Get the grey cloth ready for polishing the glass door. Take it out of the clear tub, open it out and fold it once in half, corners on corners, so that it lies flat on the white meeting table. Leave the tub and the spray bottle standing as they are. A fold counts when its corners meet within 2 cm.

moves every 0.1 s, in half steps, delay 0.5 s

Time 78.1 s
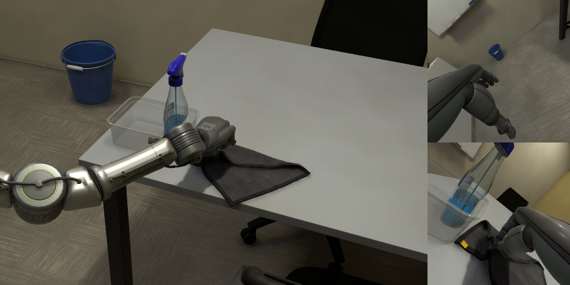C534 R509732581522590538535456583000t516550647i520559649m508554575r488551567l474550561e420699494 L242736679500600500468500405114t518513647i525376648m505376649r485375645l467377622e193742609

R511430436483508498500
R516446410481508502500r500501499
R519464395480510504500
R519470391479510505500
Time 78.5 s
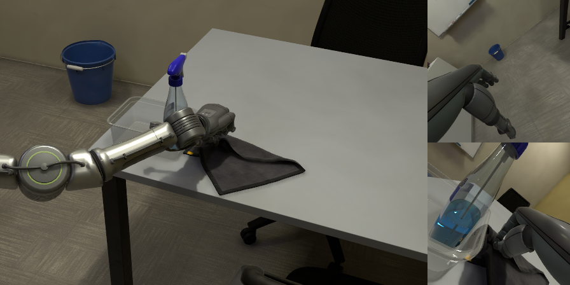C534 R509729591522590537536457583000t516549647i520559649m508554574r488551567l474550561e419697503 L242736679500600500468500405114t518513647i525376648m505376649r485375645l467377622e193742609

R518470393479510505500
R516470396479510505500i508462477
R512474412482508505500t507536481i508465479m500501499r500501499l500500499
R509482433487506503500t505528486i506472485m500501497r500501497l500501498
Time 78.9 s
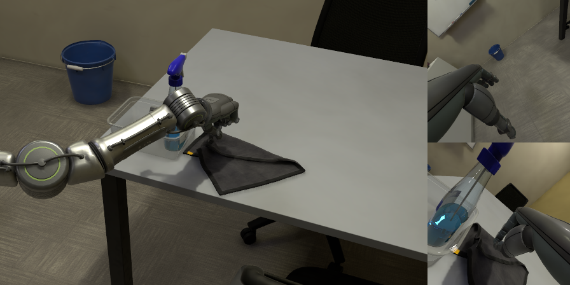C534 R512719579524594526540466585000t516549647i520559649m508554574r488551567l474550561e421691498 L242736679500600500468500405114t518513647i525376648m505376649r485375645l467377622e193742609

R503488462492504503500t504520491i505480491l500501498
Rt503512495i503488495m500501497r500501497l500501498
Rt502504498i502497499m500501497l500501498
R496496498t501500499i501501500m500500501r500500501l501499501
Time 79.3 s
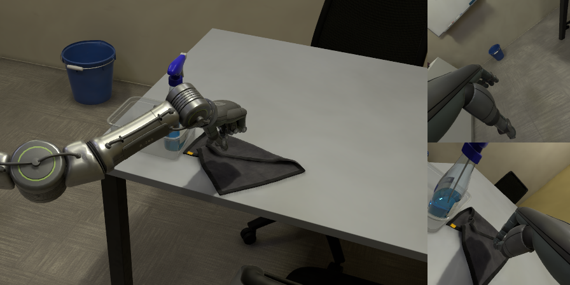C534 R515714558521597512547479586000t516549647i520559649m508554574r488552566l474550560e423683487 L242736679500600500468500405114t518513647i525376648m505376649r485375645l467377622e193741609

Rm500498505r500499504l502498504
R496498500501500498500m500498508r500498506l502497505
R488506516505500498500m500498507r500498505l501498505
R478516536510502498500t501508497i501493497m500499505r500499504l501499504
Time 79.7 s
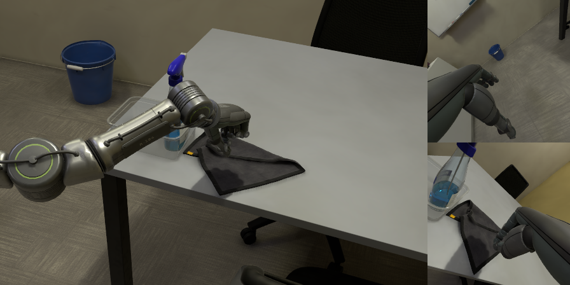C534 R516713553520598508548483586000t516548647i521560649m508555571r488552563l473551558e423681485 L242736679500600500468500405114t518513647i525376648m505376649r485375645l467377622e193741609

R465530556516502499500t503523490i505477489
R456538570521504499500t500495501i499504502m499500509r500498508l500498507
R453542577522504500500t501495501i501505502
R453544577522504500500t501495501i501505502
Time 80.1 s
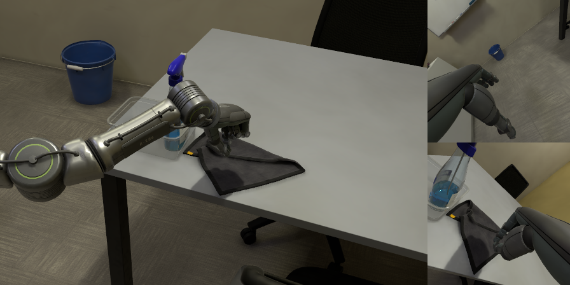C534 R516713554521597509548482586000t517547646i521561649m508553578r488550569l474548562e423682485 L242736679500600500468500405114t518513647i525376648m505376649r485375645l467377622e193741609

R463544560518502500500i501502501m500500502
R475548537512502499500i500499500r500500501
R488546516t501499501
R492544503t502506498i501487495m500500499r500500499l501501499
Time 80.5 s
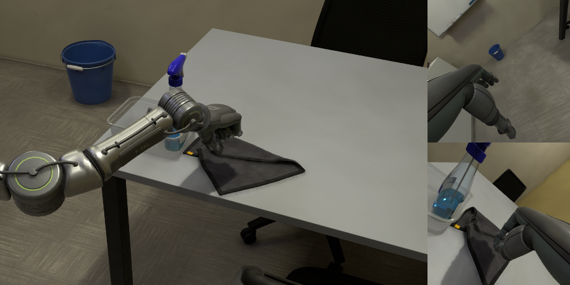C534 R510720566522596519550473582000t516545646i520563650m507552587r489548577l474546570e422690482 L242736679500600500468500405114t518513647i525376648m505376649r485375645l467377622e193741609

R496532496t503522491i504472487m500500496r500500497l501501497
R498522486502498501500t505535482i507462477r500500496
R500510469503494499500t505535482m500500496r500500496l501501497
R501502449503492499500t506534483m500500496r500500497l501501497
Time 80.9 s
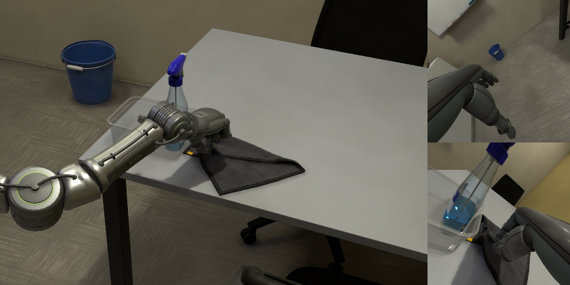C534 R505727575522594526551466579000t517543647i521564650m507552588r488548578l474546571e421696482 L242736679500600500468500405114t518513647i525376648m505376649r485375645l467377622e193741609

R502498434502490496500r500500497
R502498429502488496500i508464478m500500496r500500497l500500497
R504498428502488496500t507534484m500500496r500501497
R508498430503488499500r500501497l500500497
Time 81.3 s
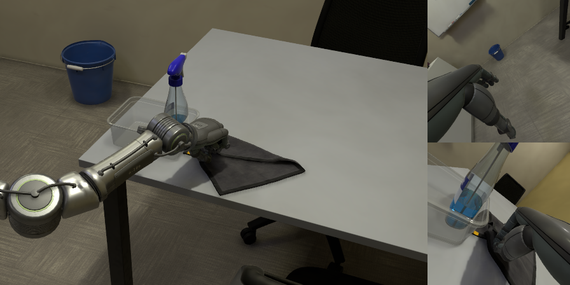C534 R505733574522594527551466579000t516547645i521557648m507552585r489548575l475547568e420700481 L242736679500600500468500405114t518513647i525376648m505376649r485375645l467377622e193741609

R515498434503490499500i508463477m501500497r499501497l500501497
R521498439t508534483m501501497
R529498445501496498500r499501498
R533498452m500501498r500502499l500501499
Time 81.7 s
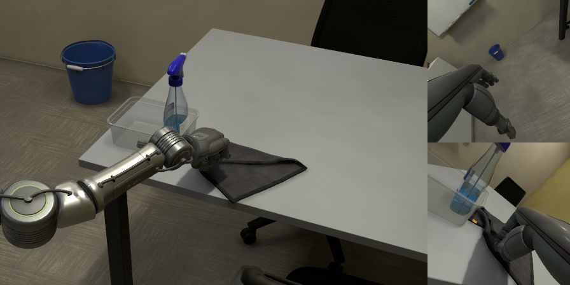C534 R506734562522593530544463582000t515548645i521557648m507552579r489548571l475548564e420696469 L242736679500600500468500405114t518513647i525376648m505376649r485375645l467377622e193741609

R535498457r500502499
R531498464r500502499
R519498476
hold
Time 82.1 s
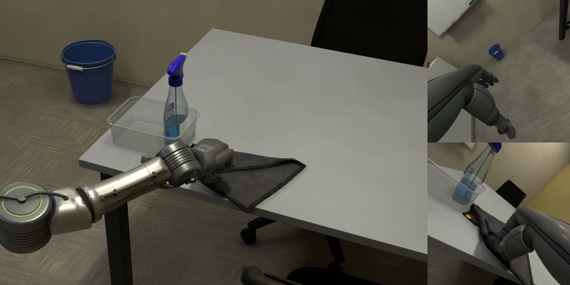C534 R509734552521592532540462583000t515548645i521557648m508553576r488549568l474549561e420693465 L242736679500600500468500405114t518513647i525376648m505376649r485375645l467377622e193741609

R500498496
hold
hold
R494482499500498500500
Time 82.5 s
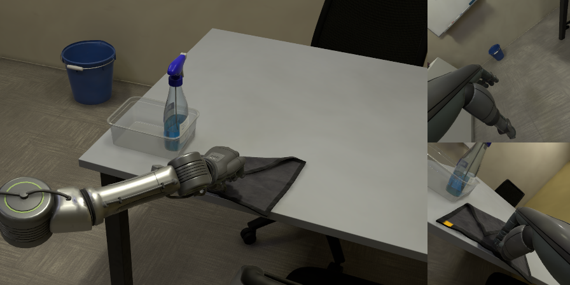C534 R515734545521592532539462584000t515548645i521557648m508553574r488551567l474550560e421693467 L242736679500600500468500405114t518513647i525376648m505376649r485375645l467377622e193741609

R488468501
R472466506505494498500
R456476512511490496500
R456496512511490496500
R466510510507492499500
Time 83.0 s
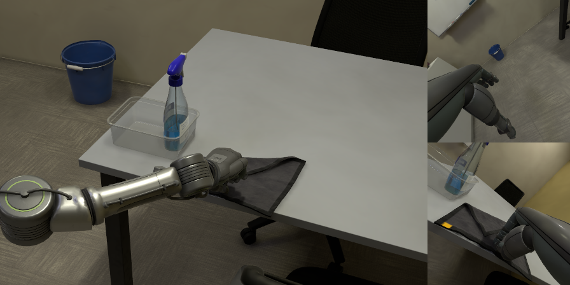C534 R515734544521592532539462584000t515548645i521557648m508553574r488551567l474550560e421692468 L242736679500600500468500405114t518513647i525376648m505376649r485375645l467377622e193741609

R479516512i508464478
R488512519
R493504532503498499500t507531484i507467480m500501499r500501499l500501499
R495500547t506524489i506474486m500501497r500501497l500501498
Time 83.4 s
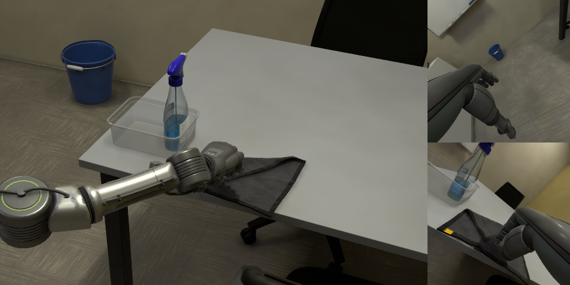C534 R512729546521591535536460584000t515548646i521557648m508553574r488551567l474550560e420690463 L242736679500600500468500405114t518513647i525376648m505376649r485375645l467377622e193741609

R495498555t508533483i509463477m500501498r499501498l500501499
R493498559m499500500r499500500
R495496555t508534482m500499502l501499501
R494496548i508463477
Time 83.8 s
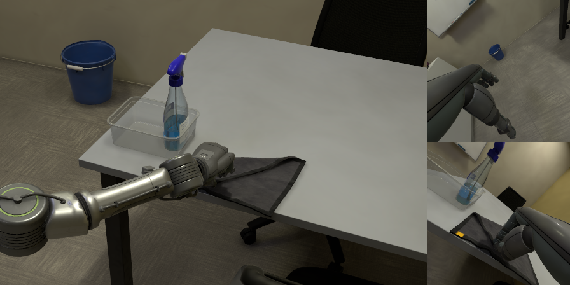C534 R508732548520590538533457584000t515548646i520557648m508553574r488551567l474550560e420691461 L242736679500600500468500405114t518513647i525376648m505376649r485375645l467377622e193741609

R496494531t508535483r500500501
Rl500500501
hold
hold
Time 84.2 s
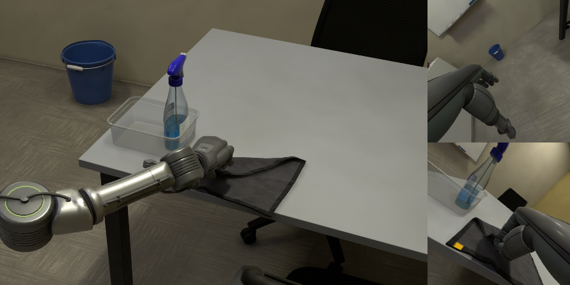C534 R507732558520590539532456584000t515548645i520557648m508555572r488552565l473551559e420695468 L242736679500600500468500405114t518513647i525376648m505376649r485375645l467377622e193741609

R497498519500502500500
R497498541500504500500l501500500
R497498564501506498500
R497496572501506498500i508462476
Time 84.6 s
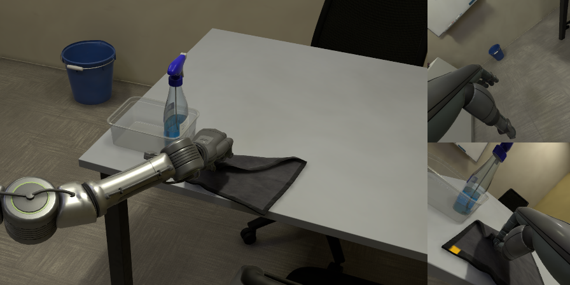C534 R507732564520590539532456584000t514548646i521557648m508554574r488552566l474550560e420697474 L242736679500600500468500405114t518513647i525376648m505376649r485375645l467377622e193742609

R498496577501506498500
R498496577501506498500
R497496579501506498500
R496496576501506498500
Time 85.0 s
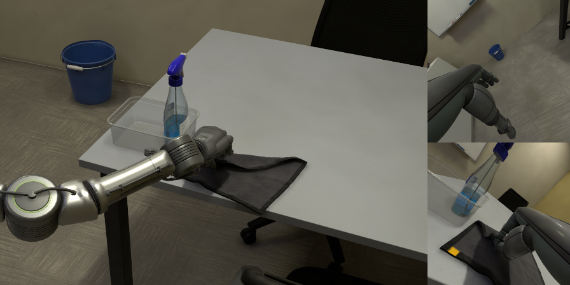C534 R507732570521590539534456583000t514548646i521557648m508554574r488552566l474550560e420699480 L242736679500600500468500405114t518513647i525376648m505376649r485375645l467377622e193742609

R495496578501506498500
R497492572501506498500
R500470549
R500446518500504500500
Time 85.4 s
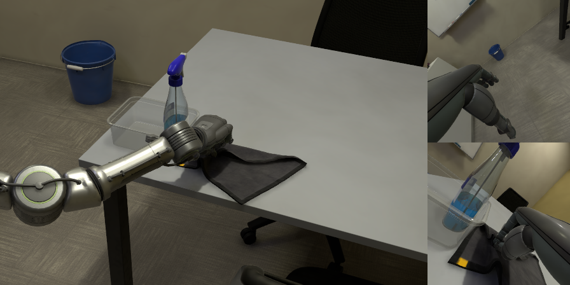C534 R508733582522590538536456582000t514548646i521557648m508554574r488552566l474550560e420701490 L242736679500600500468500405114t518513647i525376648m505376649r485375645l467377622e193742609

R501430476496508503500
R499430444492514507500
R496444418485520513500
R494458403482522518500
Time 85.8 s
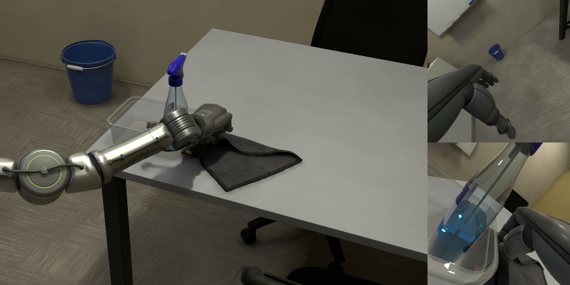C534 R508732597524589538539455581000t514548646i521557648m508554574r488552566l474550560e418699507 L242737679500600500468500405114t518513647i525376648m505376649r485375645l467377622e193742609

R493466396479524521500
R492470395479526521500
R493470398479526521500i508464478
R493474401479524519500
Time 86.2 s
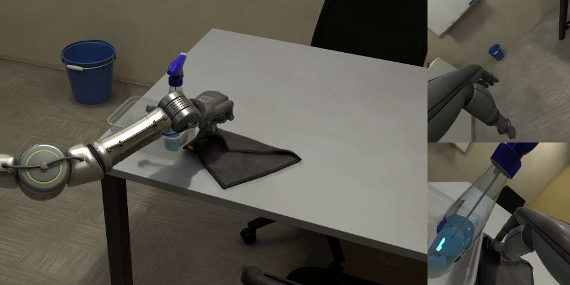C534 R508722591524591534545459580000t514548646i521557648m508554574r488552566l474550560e419696503 L242736679500600500468500405114t518513647i525376648m505376649r485375645l467377622e193742609

R495476415483520516500t508532484i507467480m500501499r500500499l500500499
R494482435487516513500t507525489i506474486m500501497r500501497l500501498
R495488462491510509500t506517493i505482491l500501498
Rt504509496i503490496m500501497r500501497l500501498
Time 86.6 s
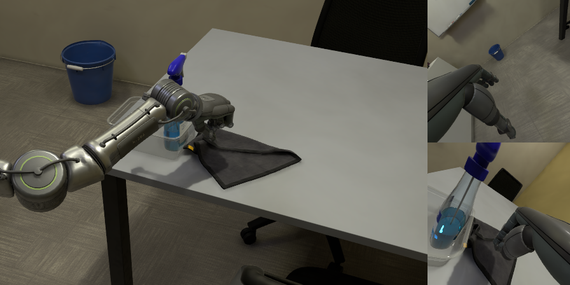C534 R507716573516597519560475576000t514548646i521557648m508554574r488552566l474550560e422691489 L242736679500600500468500405114t518513647i525376648m505376649r485375645l467377622e193741609

Rt503500499i502498499m500501497r500501497l500501498
Rt502497500i501502501m500500502r500500501l501499501
Rt501497500m500498506r500499504l502498504
R497498501501498498500i500501500m500498508r500498506l502497506
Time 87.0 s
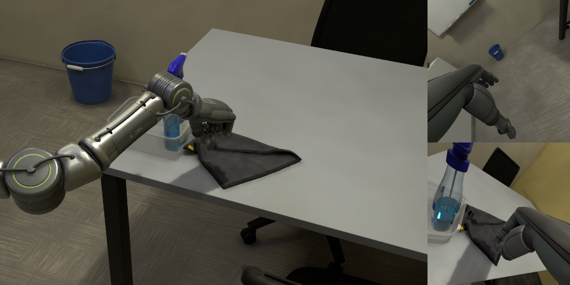C534 R506713559509599508571488569000t514548646i520557648m508555572r488552565l473551559e423685481 L242736679500600500468500405114t518513647i525376648m505376649r485375645l467377622e193741609

R501508512504494496500t503514495i503485493m500498507r500498506l501498505
R505520527509488491500t505529488i506471484m500499503r500499503
R510536543513480487500t505532485i504469482m500501498r500501498l500501499
R512546553517476484500t504522490i501478488m500500497l500501497
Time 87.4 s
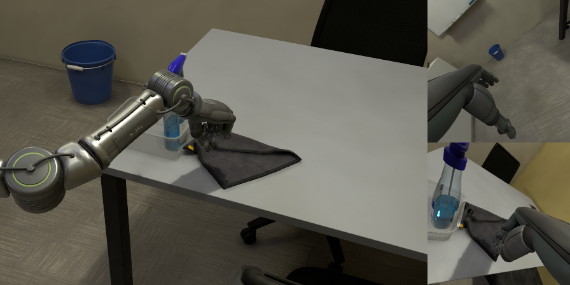C534 R506713558507599507572490569000t516545646i522560649m508555571r488552564l473551558e423684480 L242736679500600500468500405114t518513647i525376648m505376649r485375645l467377622e193741609

R513550555518474482500t506513495i504485493m500500497
R512554553517476484500t506505498i504494498m500501497r499501497l500501498
R508554538512484488500t505497501i502502501m500501497l500501498
R503552521508492493500t504494501i502505502m500501498l500501499
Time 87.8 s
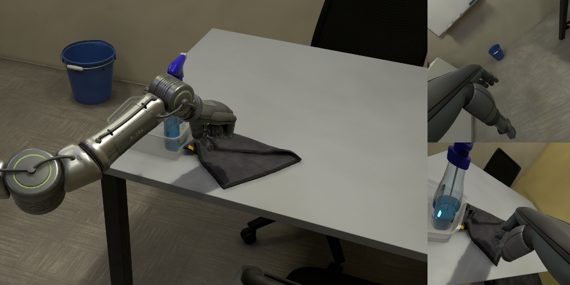C534 R507715561510599510568485572000t514549644i523556647m508552579r488550570l474548564e423685481 L242736679500600500468500405114t518513647i525376648m505376649r485375645l467377622e193741609

R499544506m500499502r500499502l501499502
R499536497m500499505r500499504l501498504
R502520487501500498500t502514496i502485494m500499506r500498505l501498504
R509508478500500496500t504529488i505468482r500499502
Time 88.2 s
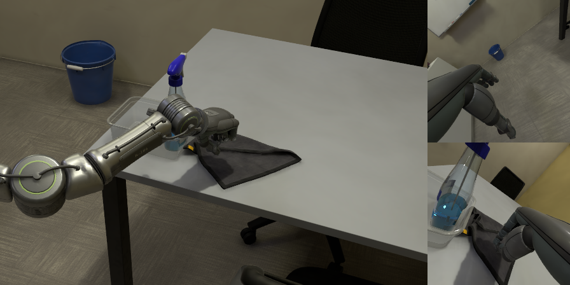C534 R510725571517596522555472579000t513548644i522557648m508554574r488551566l474550560e422692487 L242736679500600500468500405114t518513647i525376648m505376649r485375645l467377622e193742609

R517500461498502490500t505535483i505463476m500500499r500500499l501501500
R524498447497502487500i504466478m500501497l501501498
R530496439497502487500t511530486r500501497
R531496437497502487500t510519492i503487491m500501498r500501498l500501498
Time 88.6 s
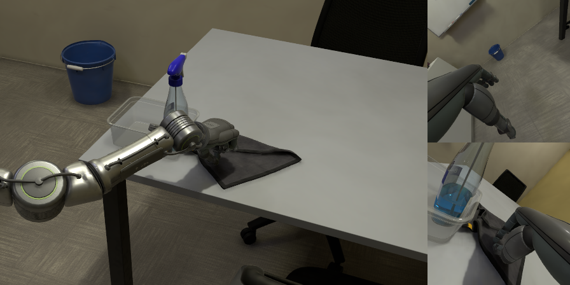C534 R511733573519595525552469580000t516543645i523561649m508553577r488550569l474548562e421697489 L242736679500600500468500405114t518513647i525376648m505376649r485375645l467377622e193742609

R531496437495504487500r500501498
R532496436495504487500i503487491
R531496437495504487500i504485490m500500499
R531496437495504487500
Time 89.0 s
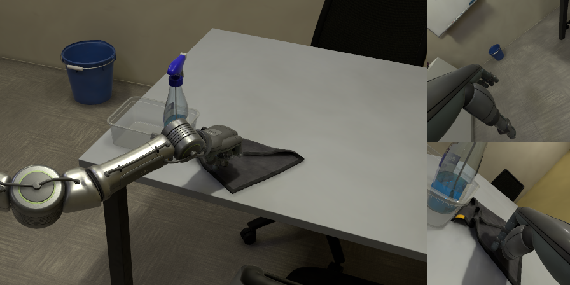C534 R515734564525594523551467580000t511562638i525536637m508553577r488550568l474549562e421697483 L242736679500600500468500405114t518513647i525376648m505376649r485375645l467377622e193742609

R531498437495504487500i503485489
R530494439496502485500
R525484445497502487500
R520468456498502490500
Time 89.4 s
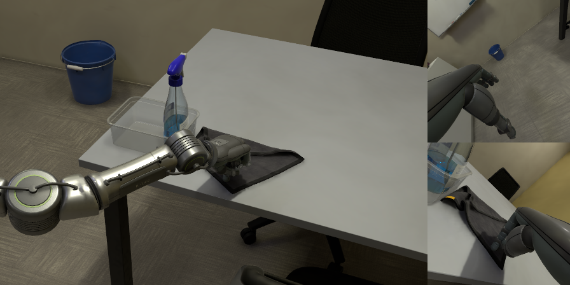C534 R522734553532592520550465579000t512566638i524537639m508554576r488551567l474550561e421696477 L242736679500600500468500405114t518513647i525376648m505376649r485375645l467377622e193741609

R509454473
R502448487
R499458497t509514494
Rt509513494i503488491
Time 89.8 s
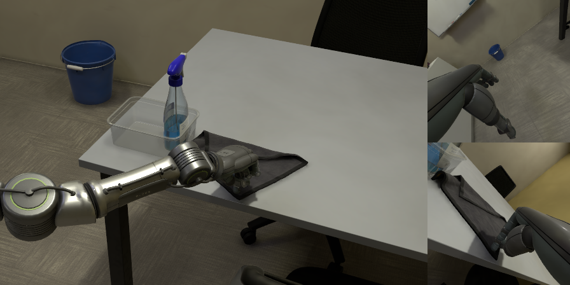C534 R528733543540590517548463579000t512566638i524537639m508555575r488551567l474550561e421694472 L242736679500600500468500405114t518513647i525376648m505376649r485375645l467377622e193741609

Rt507507497i502494496m500500497r500501498l500501498
Rt506500500i501501501m500501497r500501497
Rt505493503i500508504l500501498
R495496497t503491503i500511505m500500498
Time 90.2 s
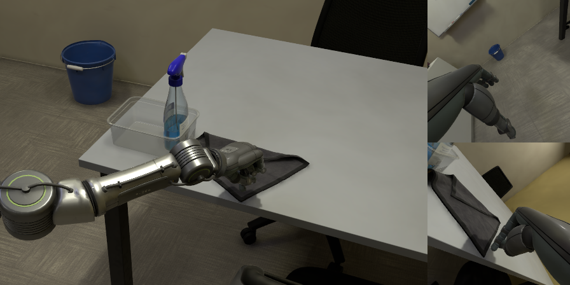C534 R529726539542589517548462579000t512566637i524537639m508555575r488551567l474550561e421690470 L242736679500600500468500405114t518513647i525376648m505376649r485375645l467377622e193741609

R488492501495496502500t502487505i500517507m500499502r500499502l501499501
R480488504491490504500t501476507i499529509m500497508r500497509l502496505
R471480508486482506500t501471507i498534507m500498511r500497511l502496510
R462478508480476508500t503475506i498529505r500498508l501498508
